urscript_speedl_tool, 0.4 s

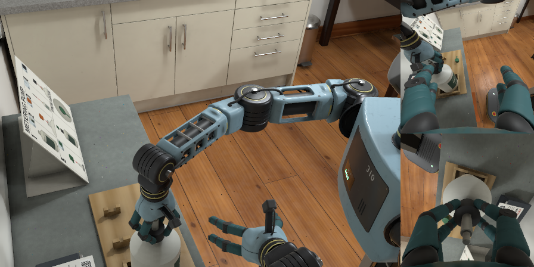R -58 862 637, 0 100 0, -80 0 -60, 21, tips 19 -19 130, 19 19 130, -19 22 131, -19 -22 131. L 132 730 554, -25 54 81, 97 12 22, 112, tips 19 66 131, 19 -66 131, -19 -66 131, -19 66 131. Base. Camera 1092, 4 66 75, 100 -6 0

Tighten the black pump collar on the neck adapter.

speedl(in_tool([0.000, 0.000, 0.007, 0.00, 0.00, 0.00]), a=5) # right
rq_move(242) # right
set_thumb([0.001, 0.009, -0.006]) # right
set_index([0.000, -0.014, -0.010]) # right
set_middle([0.000, -0.016, -0.009]) # right
set_ring([0.000, 0.015, -0.010]) # right
speedl(in_tool([0.000, 0.001, -0.001, 0.00, 0.00, 0.00]), a=5) # left
rq_move(0) # left
set_thumb([0.000, 0.000, 0.000]) # left
set_index([0.000, 0.000, 0.000]) # left
set_middle([0.000, 0.000, 0.000]) # left
set_ring([0.000, 0.000, 0.000]) # left
set_base([0.000, 0.000, 0.000])
